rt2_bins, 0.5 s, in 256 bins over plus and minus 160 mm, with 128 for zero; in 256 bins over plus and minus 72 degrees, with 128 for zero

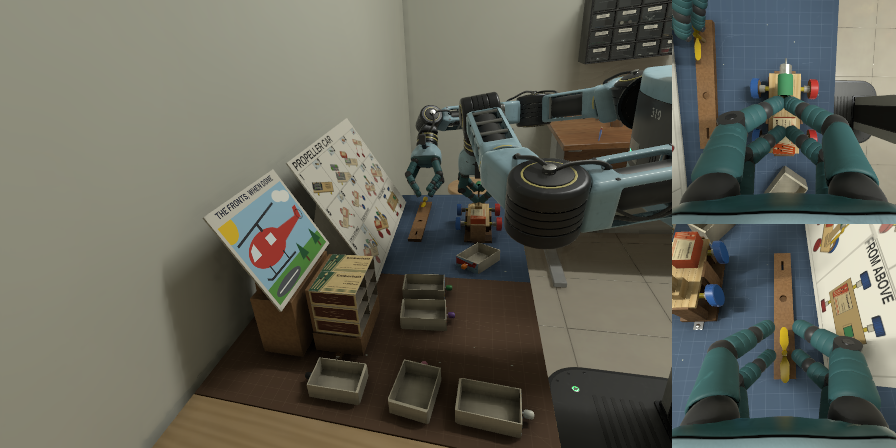R 556 -168 61, 1 70 -71, 100 -1 -1, 17, tips 19 -17 132, 19 16 131, -19 16 131, -19 -17 131. L 413 -47 99, 0 -42 -91, -100 0 0, 0, tips 18 6 131, 19 -7 131, -19 -5 130, -19 9 130. Base. Camera 407 847 450, 35 -84 -41, -94 -32 -14

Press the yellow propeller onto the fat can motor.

0 128 131 124 128 128 128 215 128 128 128 128 128 128 128 128 128 128 128 128 128 128 128 128 128 128 255 128 128 128 128 128 128 128 128 128 128 128 128 128 128 128
